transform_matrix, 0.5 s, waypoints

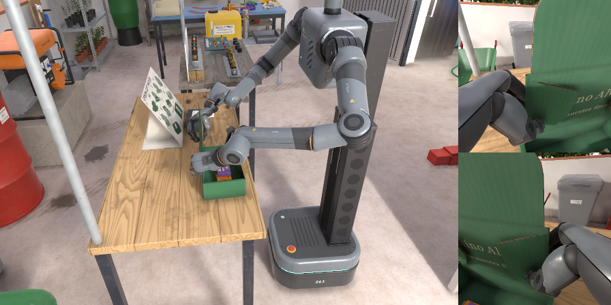R 572 96 947, -4 63 -77, 99 10 3, 3, tips 18 36 121, 24 54 122, 6 55 123, -14 64 120. L 560 286 945, 8 -62 -78, -100 -10 -2, 2, tips 18 -33 121, 24 -51 123, 6 -53 122, -13 -53 121. Base. Camera 495 1281 1655, -3 -83 -55, -100 6 -3
right matrix: -0.094 0.995 -0.039 0.572 0.767 0.097 0.635 0.096 0.635 0.030 -0.772 0.947; gripper: 0.003; thumb: 0.018 0.036 0.121; index: 0.024 0.054 0.122; middle: 0.006 0.055 0.123; ring: -0.014 0.064 0.120
left matrix: 0.059 -0.995 0.079 0.560 -0.776 -0.095 -0.624 0.286 0.628 -0.024 -0.778 0.945; gripper: 0.002; thumb: 0.018 -0.033 0.121; index: 0.024 -0.051 0.123; middle: 0.006 -0.053 0.122; ring: -0.013 -0.053 0.121
base: 0.000 0.000 0.000

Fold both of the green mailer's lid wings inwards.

right matrix: -0.094 0.995 -0.038 0.572 0.768 0.096 0.633 0.094 0.634 0.030 -0.773 0.947; gripper: 0.000; thumb: 0.017 0.052 0.116; index: 0.023 0.042 0.118; middle: 0.006 0.047 0.121; ring: -0.014 0.060 0.120
left matrix: 0.058 -0.995 0.079 0.560 -0.777 -0.095 -0.622 0.287 0.627 -0.025 -0.779 0.945; gripper: 0.000; thumb: 0.018 -0.053 0.115; index: 0.023 -0.033 0.116; middle: 0.006 -0.045 0.120; ring: -0.013 -0.045 0.120
